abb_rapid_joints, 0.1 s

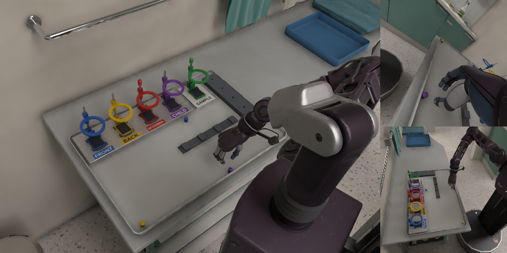R joints 42 99 -83 124 109 -23 -57, 285 -299 819, 0 -1 -100, 54 84 0, 22, tips 13 22 104, 20 56 105, 5 57 105, -8 34 56, -18 33 50. Torso joints 634. Base. Camera 49 306 1684, 35 -55 -76, -80 -60 7
MoveAbsJ [41.6,99.0,-83.0,124.5,108.6,-23.3,-56.8], vmax, fine, tool0;
g_MoveTo 22.1;
Set_thumb [12.7,21.9,104.3];
Set_index [19.8,56.5,105.3];
Set_middle [5.3,56.7,105.2];
Set_ring [-8.0,33.6,55.5];
Set_little [-17.9,32.9,50.2];
Set_torso [634.2];
Set_base [0.0,0.0,0.0];

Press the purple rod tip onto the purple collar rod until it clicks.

MoveAbsJ [40.6,99.4,-86.2,124.5,112.3,-21.3,-64.2], vmax, fine, tool0;
Set_thumb [12.8,21.7,104.3];
Set_index [19.8,56.6,105.7];
Set_middle [5.3,56.8,105.3];
Set_ring [-8.0,33.6,55.6];
Set_little [-17.8,32.9,50.3];
Set_base [0.0,-0.1,0.0];
